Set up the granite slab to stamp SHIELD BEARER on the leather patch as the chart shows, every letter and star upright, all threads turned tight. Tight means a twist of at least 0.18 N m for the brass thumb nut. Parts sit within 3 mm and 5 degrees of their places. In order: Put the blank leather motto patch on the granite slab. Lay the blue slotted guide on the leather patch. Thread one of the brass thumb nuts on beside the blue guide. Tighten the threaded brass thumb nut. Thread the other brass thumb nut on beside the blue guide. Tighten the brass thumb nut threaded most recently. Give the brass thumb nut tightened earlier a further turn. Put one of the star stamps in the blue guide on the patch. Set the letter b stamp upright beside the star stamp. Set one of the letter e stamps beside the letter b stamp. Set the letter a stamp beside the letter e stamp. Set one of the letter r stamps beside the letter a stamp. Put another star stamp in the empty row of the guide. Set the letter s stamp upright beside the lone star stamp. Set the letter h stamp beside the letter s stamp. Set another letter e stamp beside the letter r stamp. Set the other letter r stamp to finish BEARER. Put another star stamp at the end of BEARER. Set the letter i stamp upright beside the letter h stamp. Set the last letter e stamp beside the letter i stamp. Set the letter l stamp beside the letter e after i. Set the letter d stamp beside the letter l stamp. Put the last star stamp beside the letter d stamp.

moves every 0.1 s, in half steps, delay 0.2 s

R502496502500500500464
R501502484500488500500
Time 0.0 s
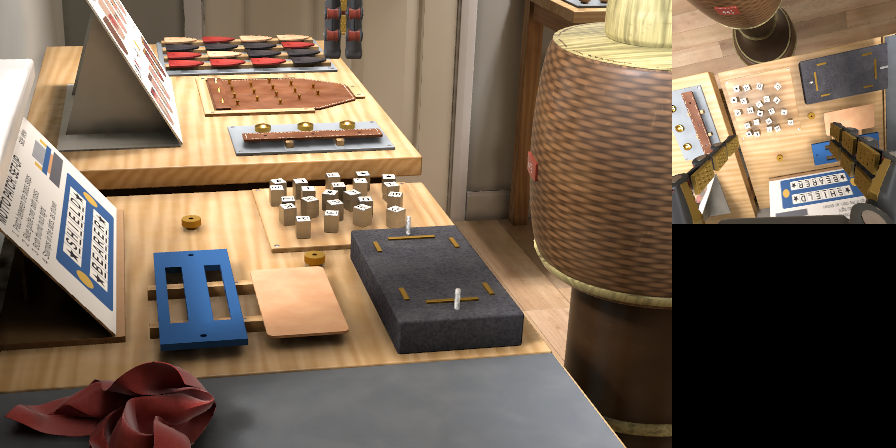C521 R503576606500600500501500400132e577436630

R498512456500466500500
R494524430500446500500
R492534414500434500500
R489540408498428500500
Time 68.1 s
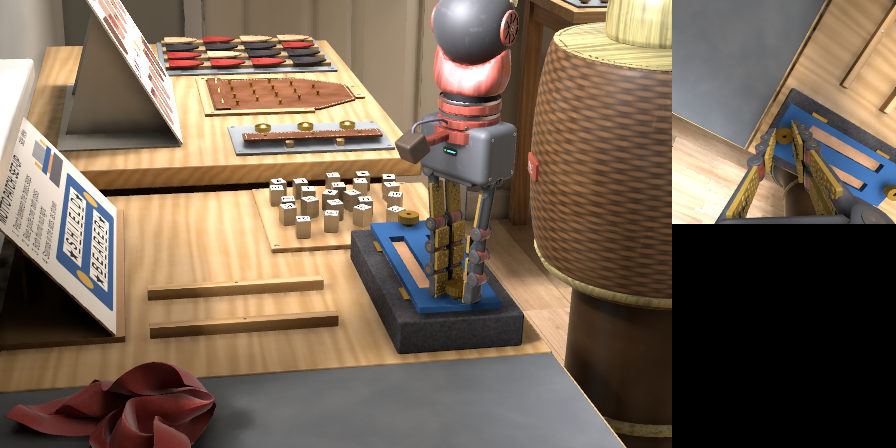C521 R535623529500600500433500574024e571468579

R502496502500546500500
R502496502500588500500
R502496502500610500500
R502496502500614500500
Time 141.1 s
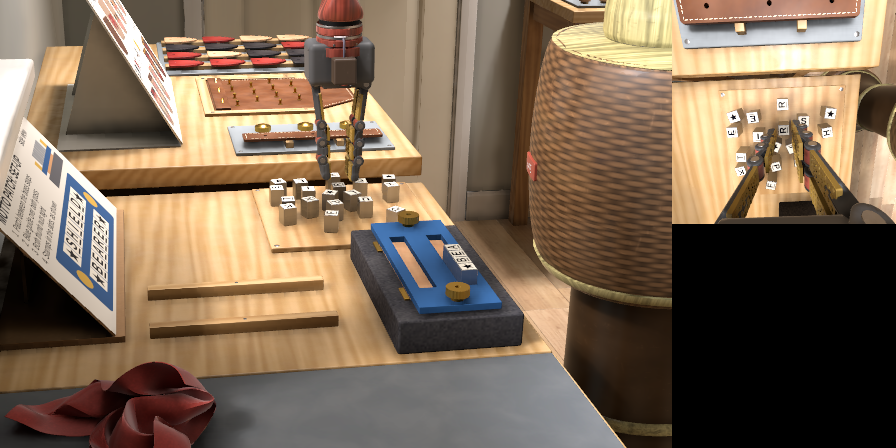C521 R503625635500600500599500517024e547461639

hold
hold
hold
hold
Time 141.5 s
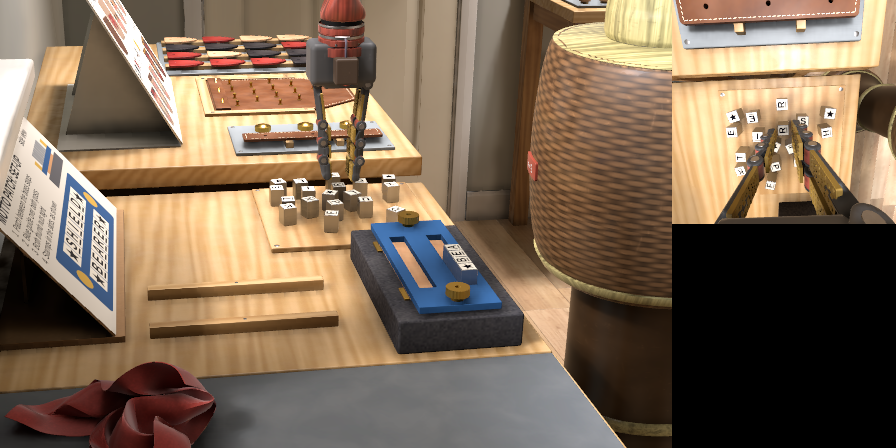C521 R503625635500600500599500517024e547461639

R500496500
hold
R500498502
hold
hold
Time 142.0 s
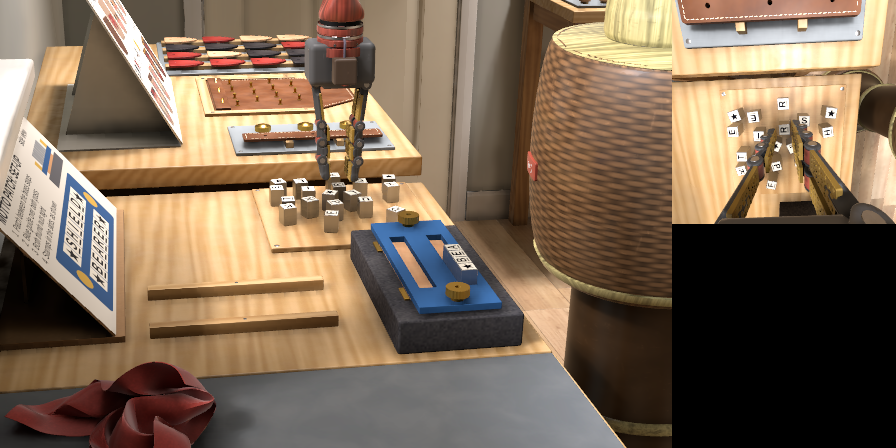C521 R503625635500600500599500517024e547461638

R502506502
R500514504
R500518504
R500514502500500500489
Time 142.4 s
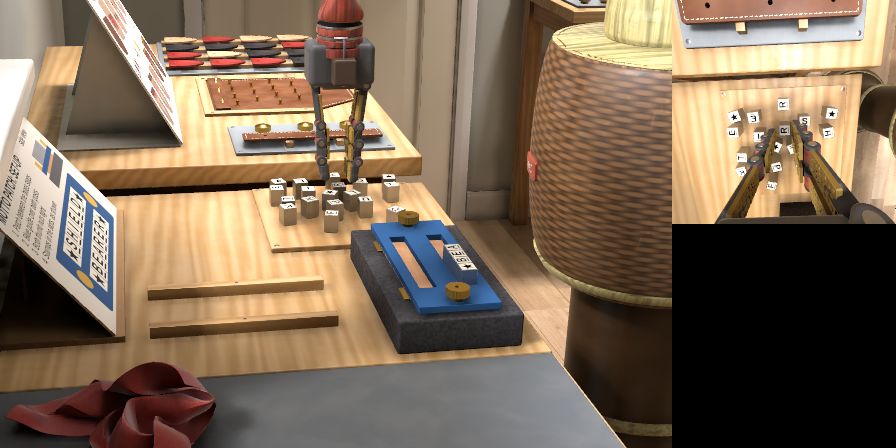C521 R503626635500600500599500517024e546461638

R502508502
R502502502
hold
hold
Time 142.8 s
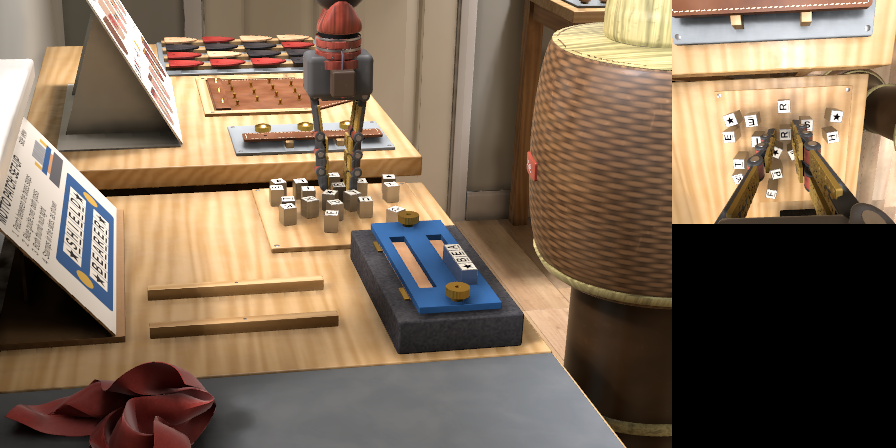C521 R503630635500600500599500517024e544464638

hold
hold
R502498500500500500493
R502498500500500500504
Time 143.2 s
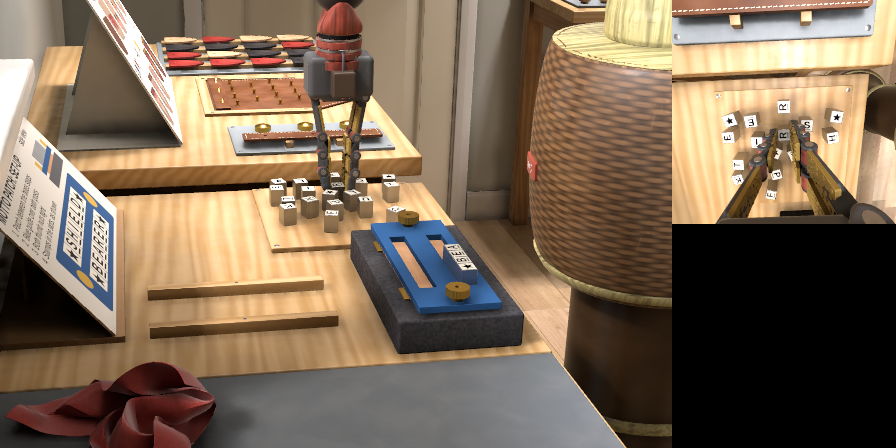C521 R503630635500600500599500517019e544464638

hold
R502498502
R502492502
R502464502
R502432500
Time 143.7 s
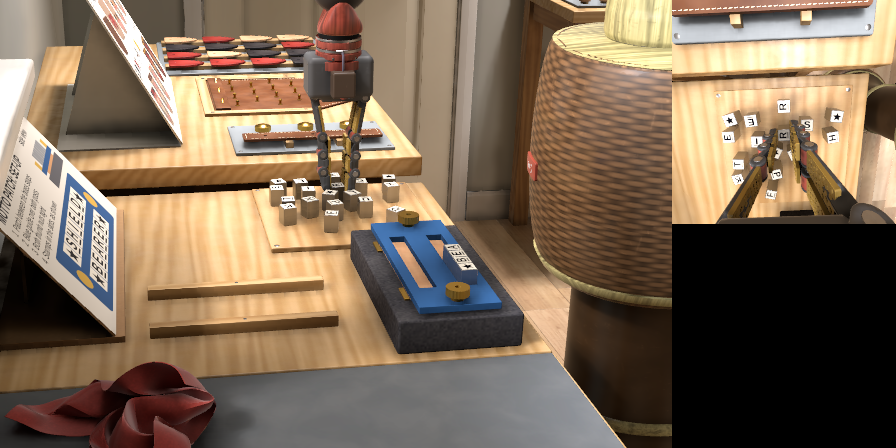C521 R503630635500600501599500517018e544464638

R509410484
R520412463
R531440434
R537474410
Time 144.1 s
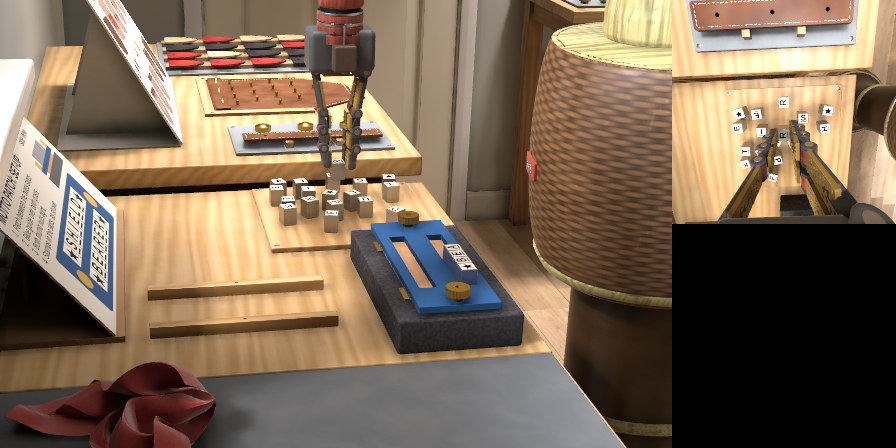C521 R504616633499600500599501517018e555453637

R545496398
R545500396
R547498397
R549498399
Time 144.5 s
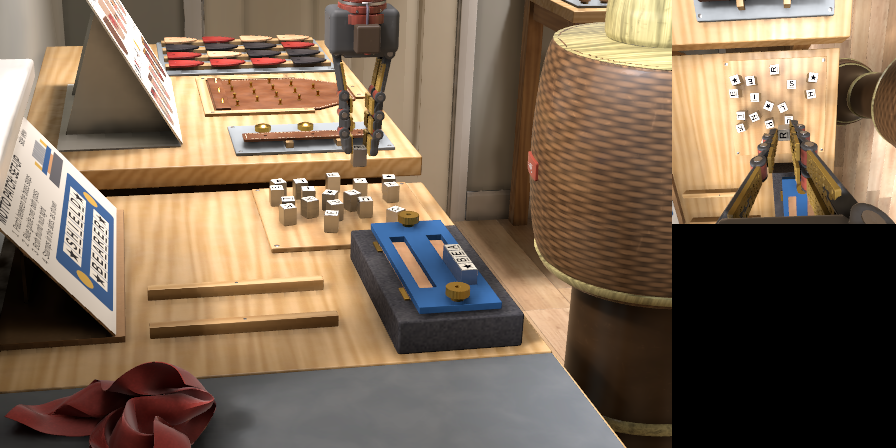C521 R512611614500600502599500517018e562450626

R549498397
R547498397
R545498396
R545498396
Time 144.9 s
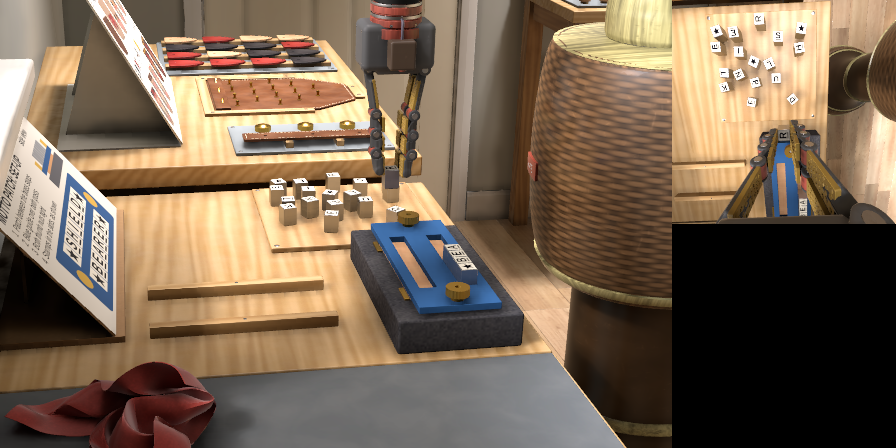C521 R521611595500600501599500517018e566450617

R547500397
R545504404
R533524432
R516542467
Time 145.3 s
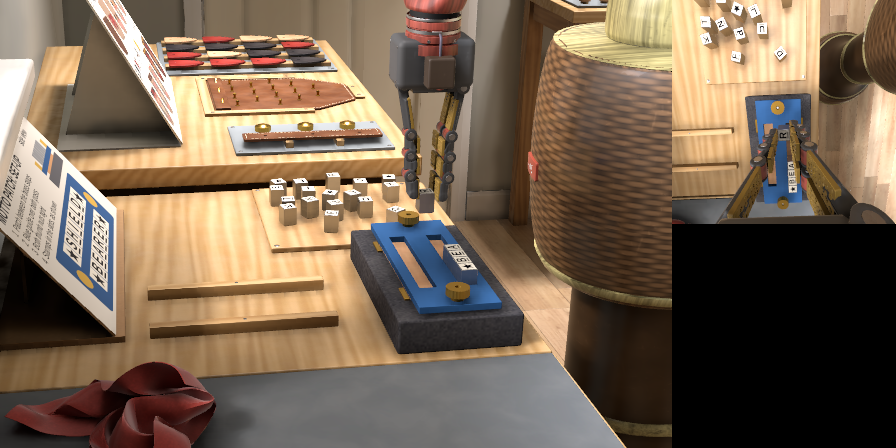C521 R531611570500600501599500517018e572452603

R506532492
R502510500
hold
hold
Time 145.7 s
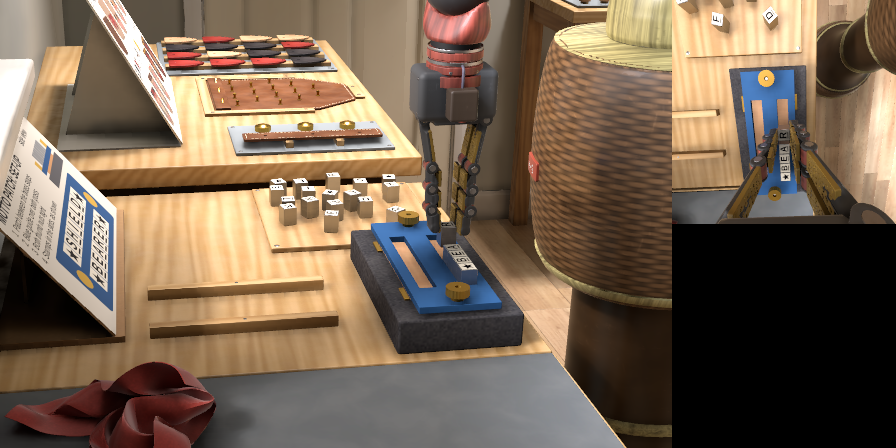C521 R535618563500600501599499517018e570456598

hold
hold
R500502502
R502506504
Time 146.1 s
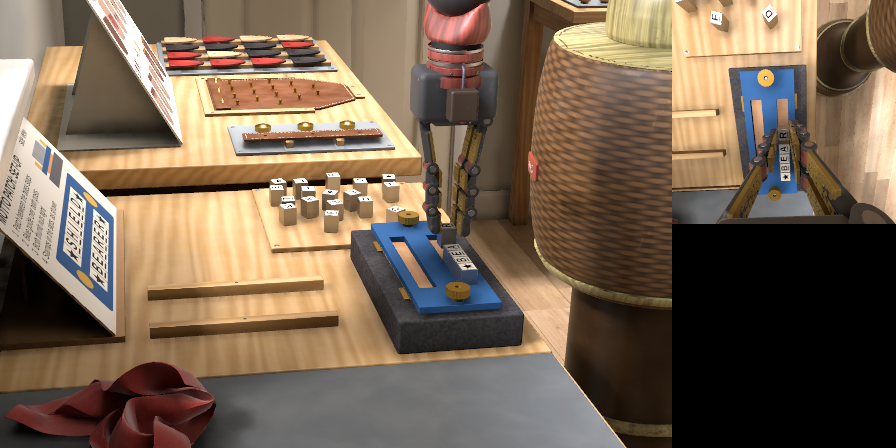C521 R535617563500600500599500517018e570456598

R502508504
R502506502
R504504502
R506502498500498500500
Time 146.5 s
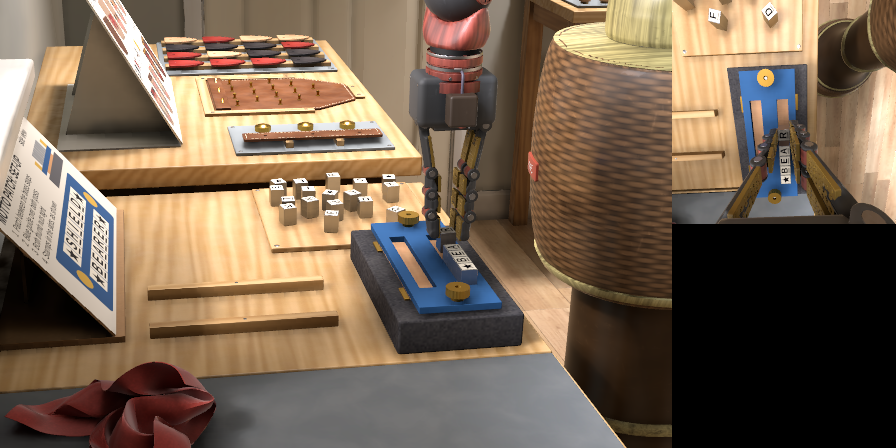C521 R535619563500600500599500517018e569457597

R505500490500496500500
R507498482
R507498486500500500500
R506500494500504500500
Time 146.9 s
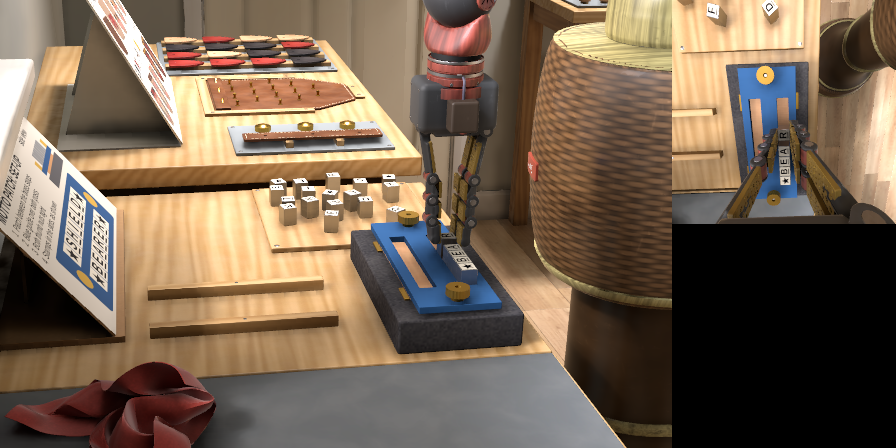C521 R535620561500600500598500519018e569458595

R504502500
R502502502
hold
hold
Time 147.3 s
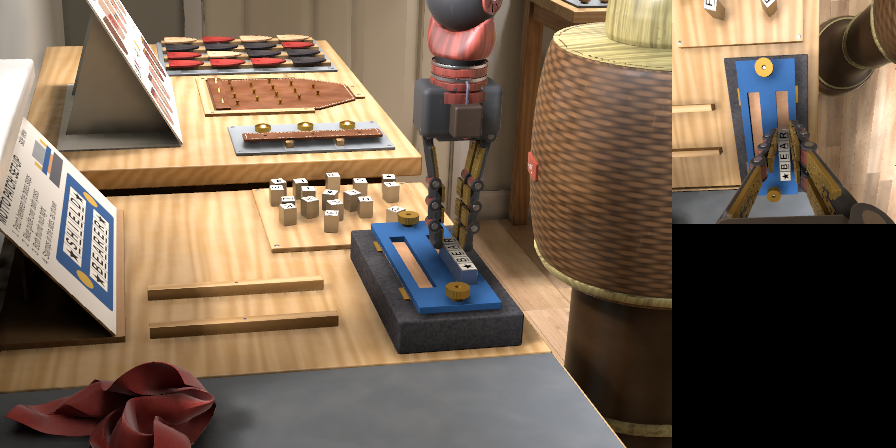C521 R535621560500600501599500517018e569459594

R504500502500500500510
hold
hold
hold
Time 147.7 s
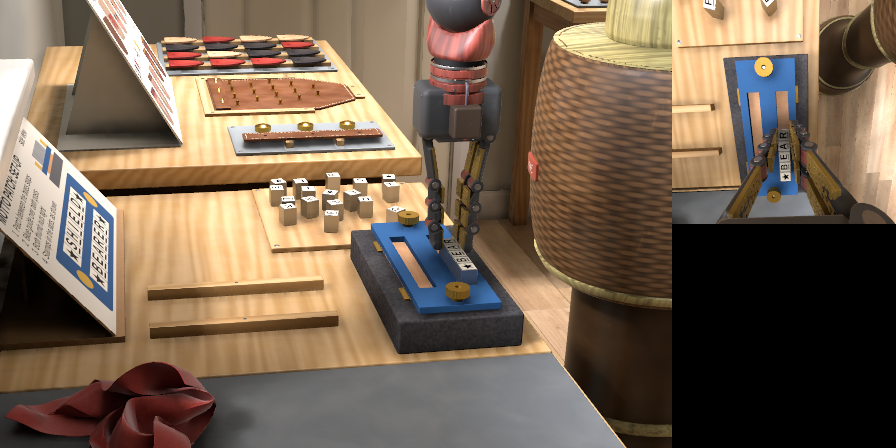C521 R535621560500600501599500517018e569459594

hold
hold
R500496502
hold
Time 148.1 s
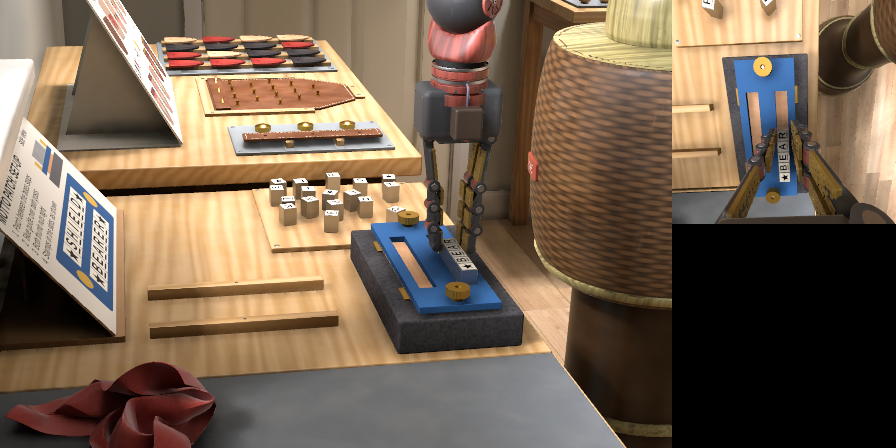C521 R536622560500600501599500517027e569459594

R500492504498498500500
R493476516498492500500
R484460537500484500500
R469468566500472500500
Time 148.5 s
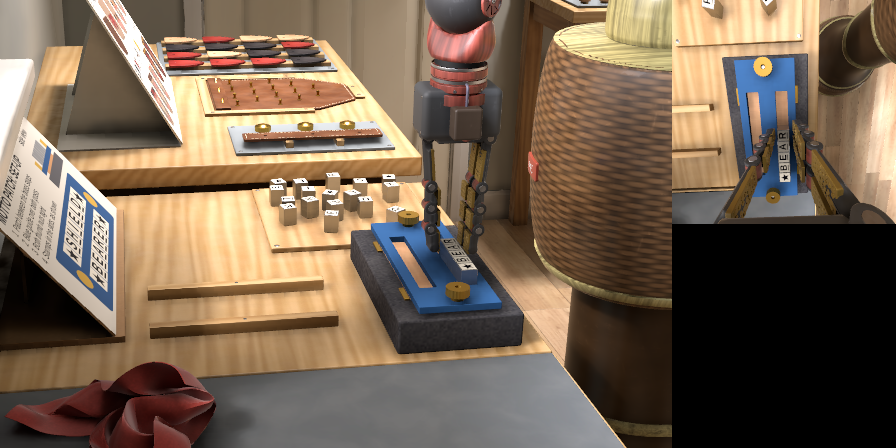C521 R535621560500600500598500518028e569458596

R456486588500460500500
R449496599500454500500
R449498601500454502500
R451498603502454502500
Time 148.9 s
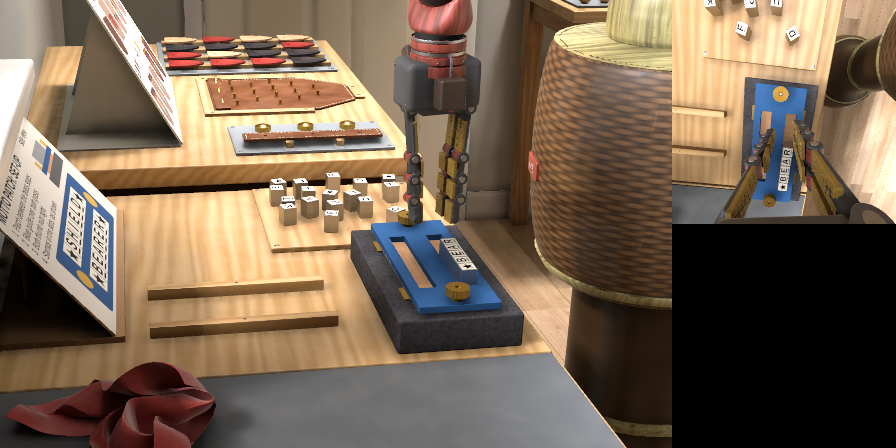C521 R529616572500600500593500536028e567455604

R453496603502454502500
R451496601502454502500
R451498601502454502500
R451498601502454500500
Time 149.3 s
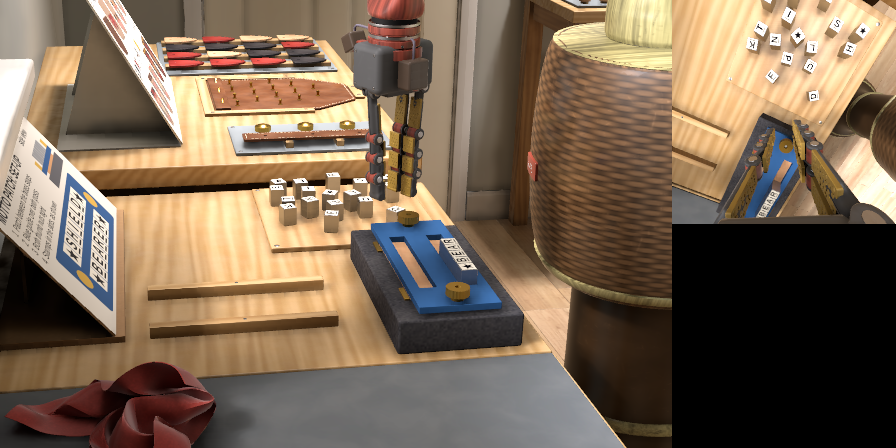C521 R518616593500600499576500566028e561454616

R449498601502454500500
R449502601502454502500
R455512594502456502500
R469536564502470502500
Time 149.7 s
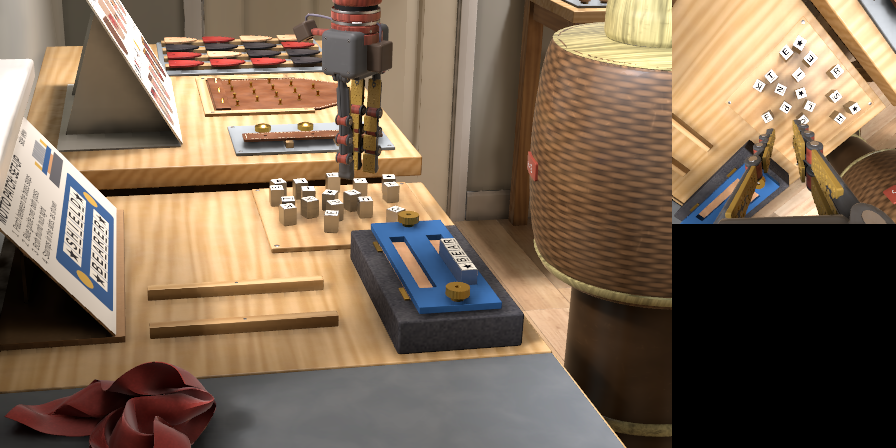C521 R507616614501600499550500587028e555455628

R486556531502486502500
R497542510
hold
hold
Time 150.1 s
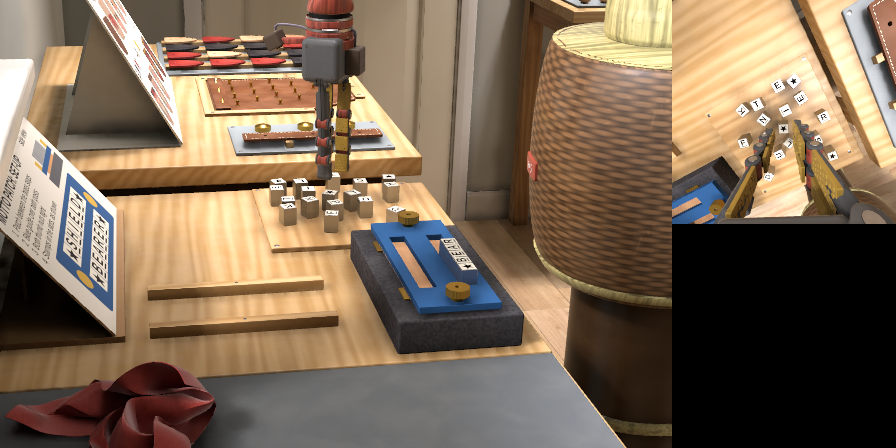C521 R499623628500600499529501596028e547461635

hold
hold
hold
R502508500
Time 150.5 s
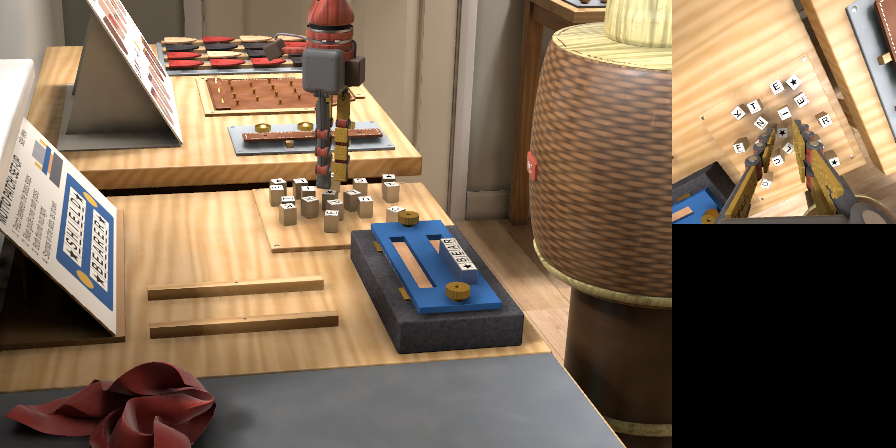C521 R499625628500600500529500596028e546462634

R504516500500498500500
R506518502
R502514502500500500485
R502508502
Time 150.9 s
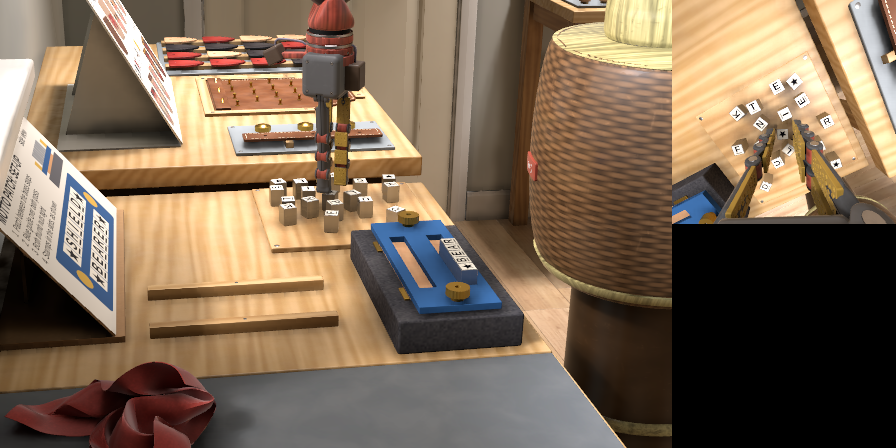C521 R499627628500600500528500596028e545464634

R502502502
R502498502
hold
hold
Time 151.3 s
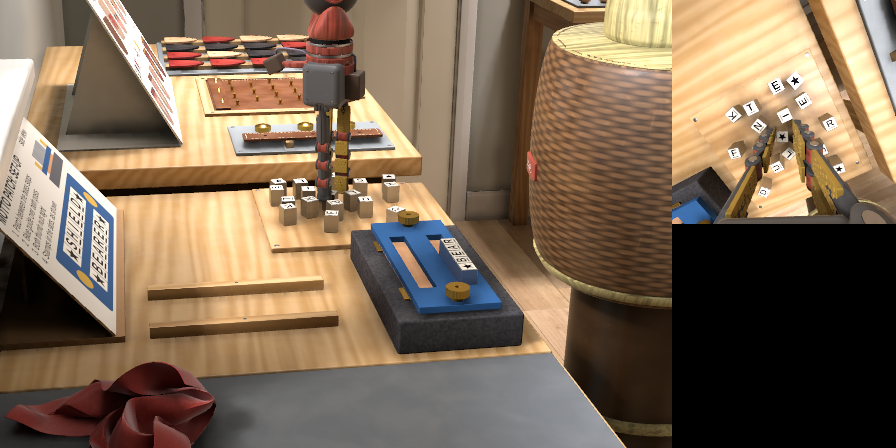C521 R500630628500600500528500596028e543466634

hold
hold
R500498500500500500493
R500498500500500500504e484498499
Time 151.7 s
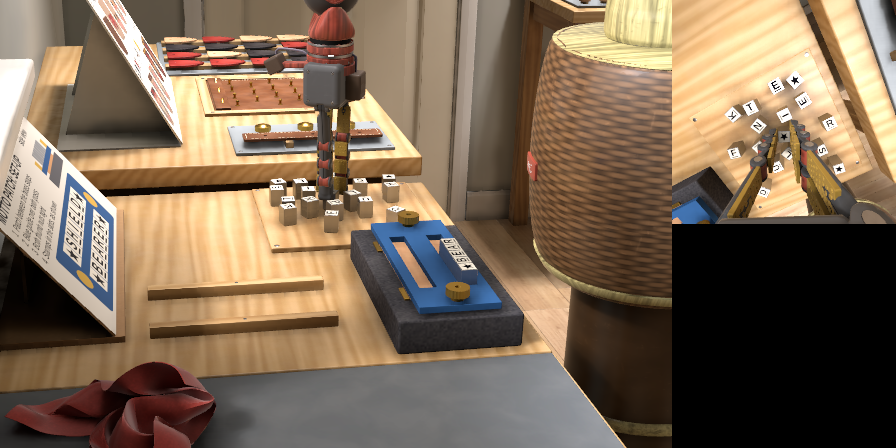C521 R500630628500600500528500596018e543466634

hold
hold
R504464502
R506428500500502500500
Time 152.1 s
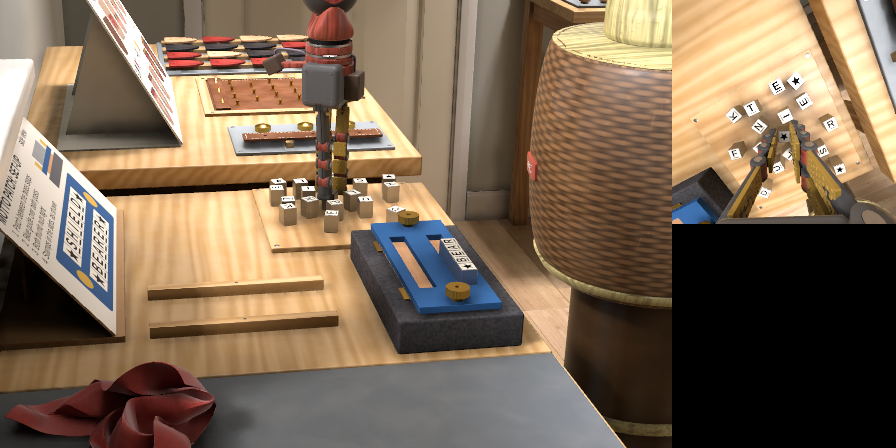C521 R499630628500600500528500596018e542465634

R507406482500516500500
R516412459500536500500
R522442429500564500500
R529476404498584498500
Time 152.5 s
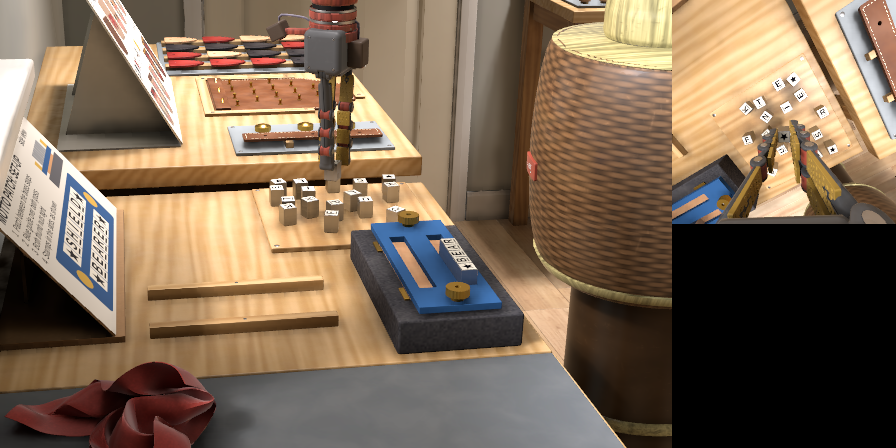C521 R501614624499600501540500592018e553454632

R535498392498594498500
R535498392498596500500
R539498394498596500500
R539496394498598500500
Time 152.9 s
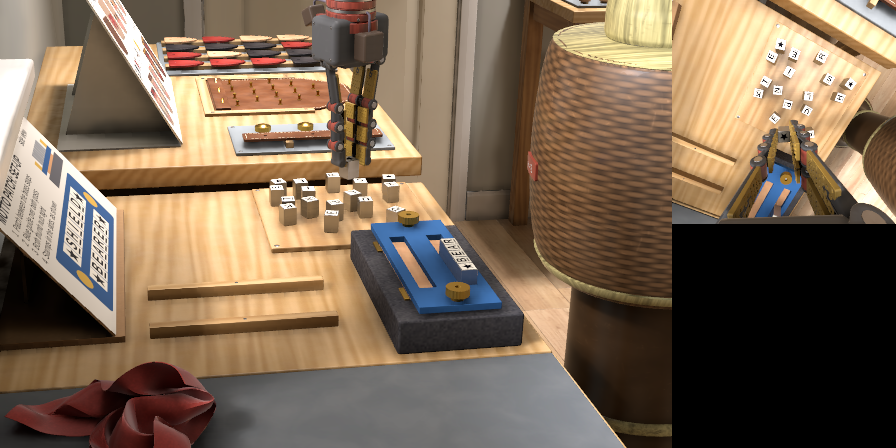C521 R508611602499600501587500548018e559452621

R537498392498598500500
R536498390498596500500
R536498390496596500500
R537498392496598500500
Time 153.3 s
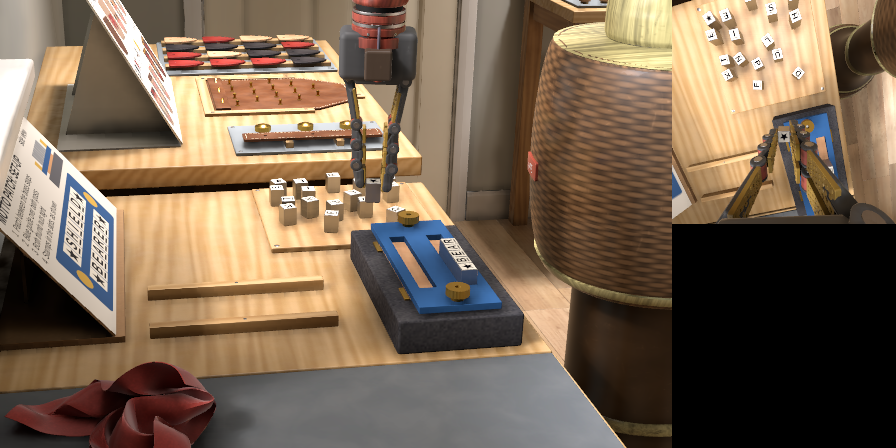C521 R514611582499600501599501489018e562453612

R537498392498598500500
R537498392498596498500
R534498390496596500500
R533502398496592500500
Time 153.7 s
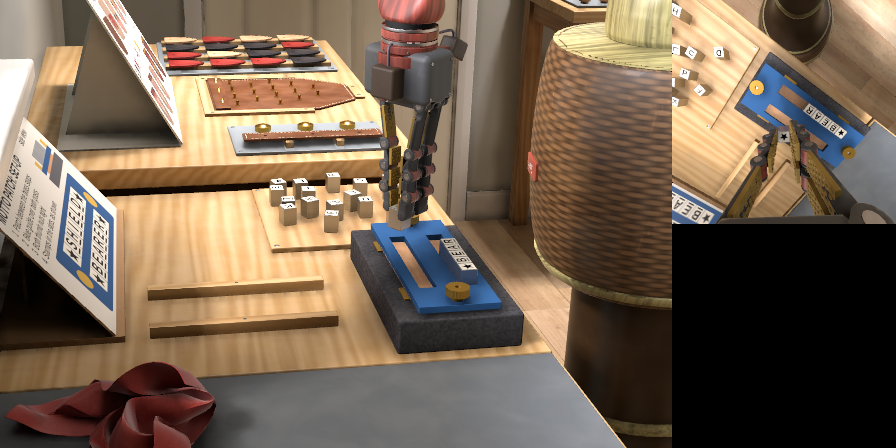C521 R522611559499600502568502427018e566455600

R524522429498564500500
R514540465498534500500
R505534490
R502510498498504500500
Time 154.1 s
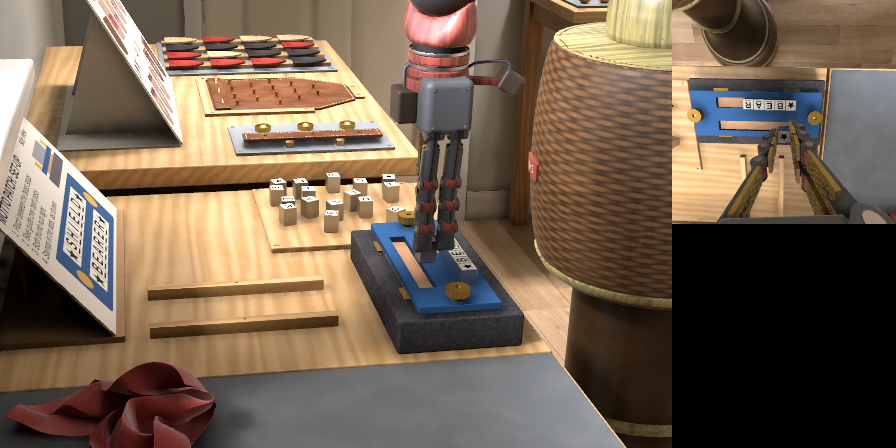C521 R528616541500600501519501402018e568462587

hold
hold
hold
R502498502
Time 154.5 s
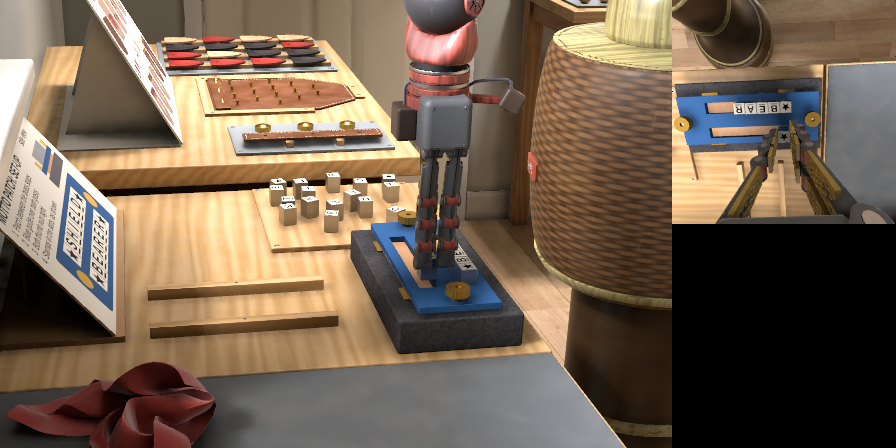C521 R528618540500600500517500402018e568463586

hold
R504498504
hold
hold
hold
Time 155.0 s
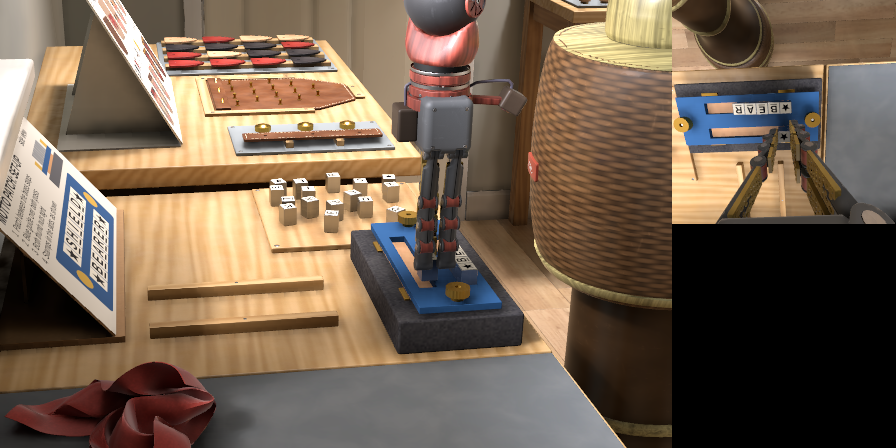C521 R528618540500600501517501402018e568463586

R500500502496500502500
R498506502494500504500
R500510502
R502510498
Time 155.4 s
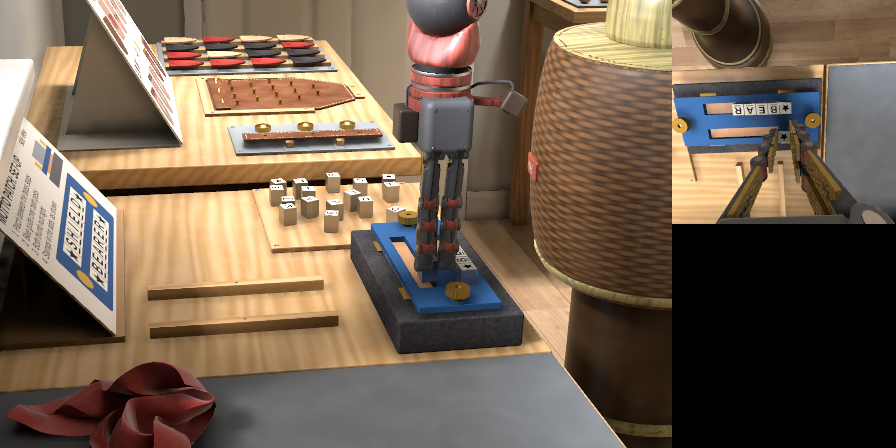C521 R528619540499600499517499402018e568463586

R504508494
R502502494
R502500498
R502502500498500500500
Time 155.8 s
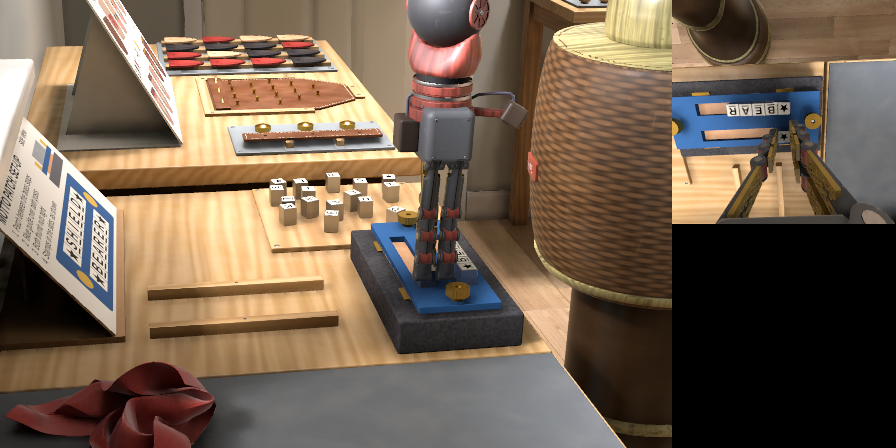C521 R528621539498600498517499402018e567464585

hold
hold
R502502502500500500510
hold
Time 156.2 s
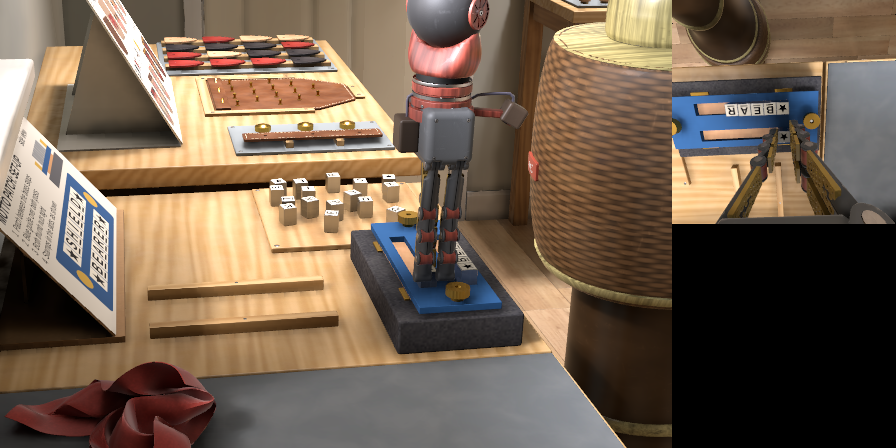C521 R528621539498600498517498402018e567465585

hold
hold
hold
hold
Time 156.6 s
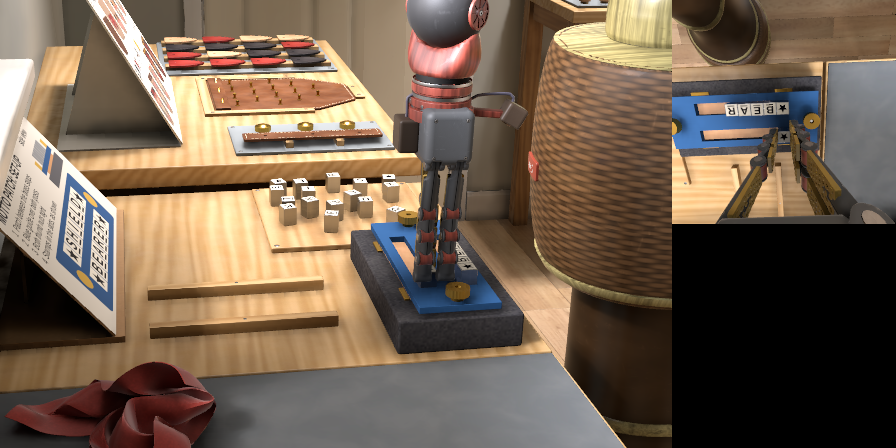C521 R528622539498600498517499402022e567465585

R502490506
R499474520502500498500
R496458540504500496500
R490466573
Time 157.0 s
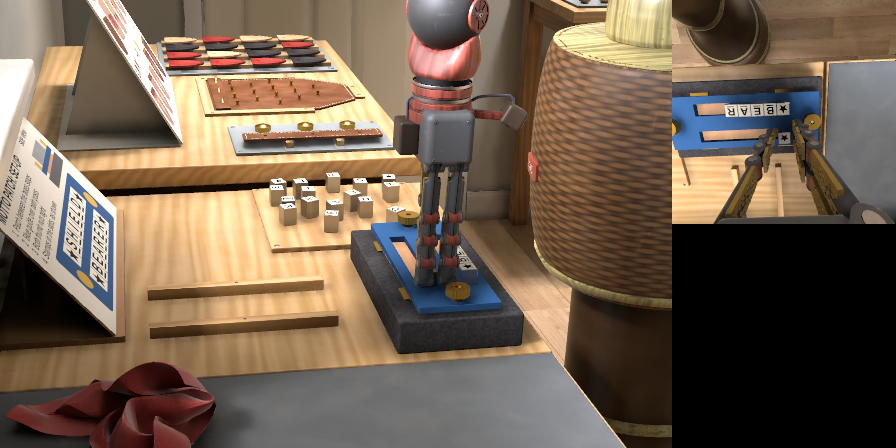C521 R528621540498600498517499402028e567465585

R487486601
R486498613
R486496613502502500500
R486496613
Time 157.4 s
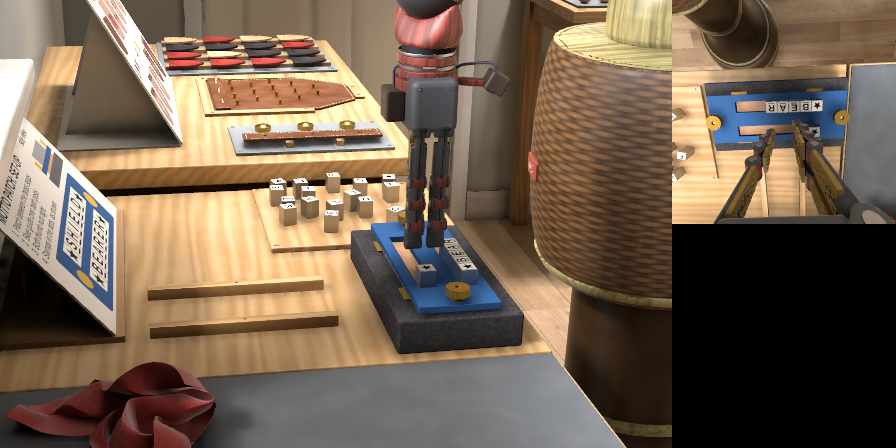C521 R525616556500600499517499402028e566459594

R486496613
R486498613502502502500
R486498615
R484496615
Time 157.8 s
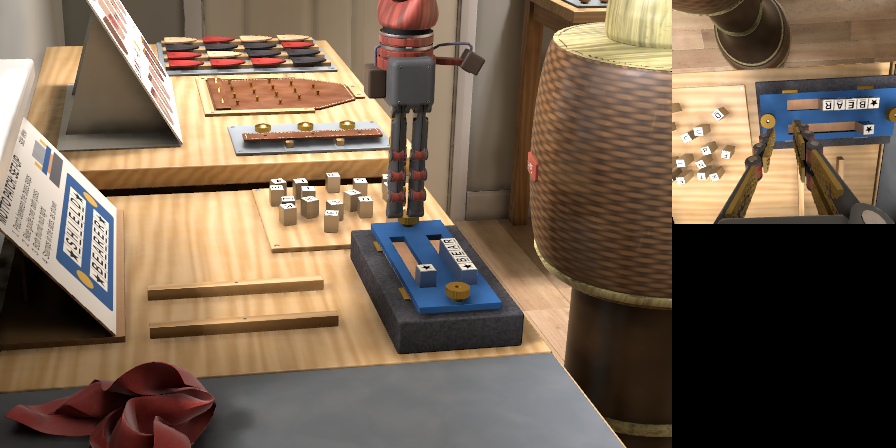C521 R522616580500600499516499401028e563455606

R484496613502502500500
R484498613
R486498613
R486498615
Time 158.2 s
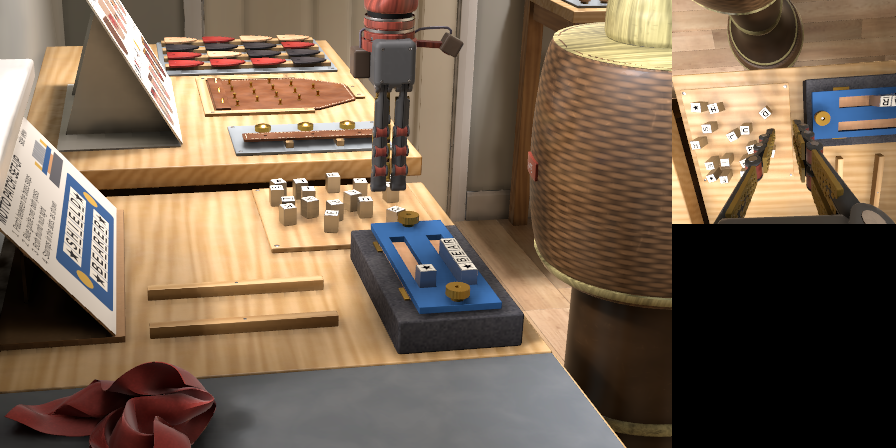C521 R517616604500600499515499401028e561453620

R484498615502502500500
R484502613
R485510605
R490534573
